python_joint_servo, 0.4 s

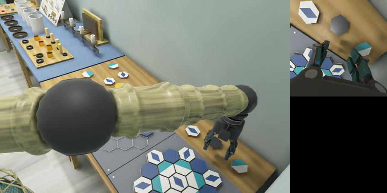R joints 122 48 25 61 -49 -69 -23, 843 -680 871, 0 1 -100, 27 -96 -1, 64. Torso joints 547. Base. Camera 304 -825 1488, 55 54 -64, 74 -67 6
arm.servo_j([2.122, 0.837, 0.433, 1.063, -0.857, -1.204, -0.400])
arm.gripper.move(0.064)
torso.move(0.547)
base.move(0.000, 0.000, 0.000)

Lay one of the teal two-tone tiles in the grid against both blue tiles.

arm.servo_j([1.921, 0.787, 0.518, 0.707, -0.775, -1.294, -0.710])
